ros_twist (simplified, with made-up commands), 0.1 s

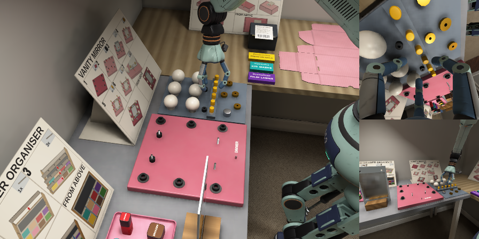R 463 -187 72, -6 29 -95, -52 81 28, 59, tips 0 -37 146, 33 19 146, -33 19 146. Base. Camera 407 822 841, 12 -72 -68, -99 -17 1

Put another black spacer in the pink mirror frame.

twist: {linear: {x: 0.049, y: -0.081, z: 0.090}, angular: {x: -0.27, y: -0.02, z: -0.93}}
gripper: {position: 0.039}
thumb: {thumb_x: 0.000, thumb_y: 0.022, thumb_z: 0.000}
index: {index_x: -0.018, index_y: -0.011, index_z: 0.000}
middle: {middle_x: 0.018, middle_y: -0.011, middle_z: 0.000}
cmd_vel: {linear: {x: 0.000, y: 0.000}, angular: {z: 0.00}}
